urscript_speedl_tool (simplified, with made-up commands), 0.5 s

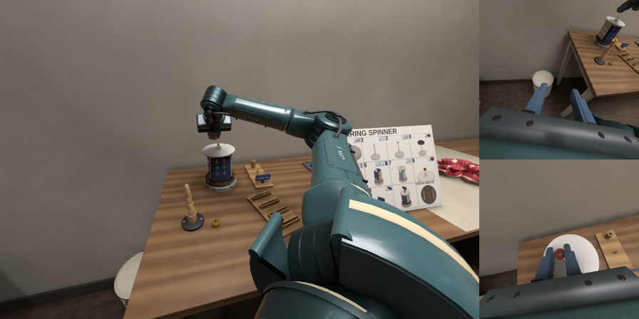R -99 202 616, -15 69 71, 98 0 21, 19. L -444 236 37, 7 56 82, 100 -1 -8, 45. Base. Head -56 26. Camera 1286, 0 45 89, 100 0 0

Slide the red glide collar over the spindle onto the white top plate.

right: speedl(in_tool([-0.023, 0.024, 0.014, 0.00, 0.00, 0.00]), a=5)
right: rq_move(254)
left: speedl(in_tool([0.000, 0.000, 0.000, 0.00, 0.00, 0.00]), a=5)
left: rq_move(151)
set_base([0.000, 0.000, 0.000])
set_head([0.00, 0.00])
